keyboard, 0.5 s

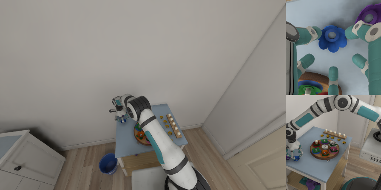R -205 807 608, 5 100 4, 81 -6 58, 67, tips 0 -41 147, 39 -13 147, 24 33 147, -24 34 147, -39 -13 147. Base. Camera 873, 0 63 77, 100 0 0

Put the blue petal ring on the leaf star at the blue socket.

> f32 q1
